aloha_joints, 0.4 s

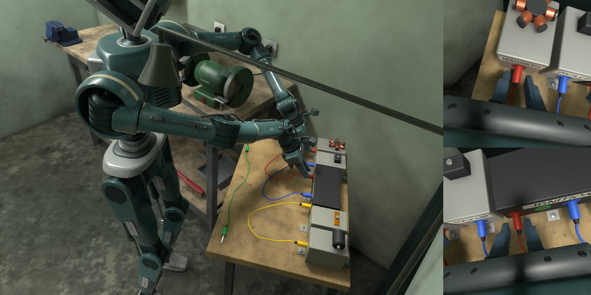R joints 77 -13 -113 47 58 -55 -100, 607 89 55, 56 0 -83, 0 -100 0, 26. L joints 87 38 -123 83 51 -37 -106, 610 249 54, 56 0 -83, 0 -100 0, 26. Torso joints 503. Base. Camera 509 -882 897, -18 76 -62, 97 25 3
[1.526, 0.670, -2.147, 1.451, 0.891, -0.646, -1.843, 0.24, 1.351, -0.222, -1.977, 0.815, 1.020, -0.955, -1.752, 0.23, 0.503, 0.000, 0.000, 0.000]

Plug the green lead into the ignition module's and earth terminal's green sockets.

[1.552, 0.717, -2.100, 1.662, 0.771, -0.911, -1.554, 0.24, 1.441, -0.131, -1.978, 1.114, 0.982, -1.168, -1.423, 0.23, 0.503, 0.000, 0.000, 0.000]
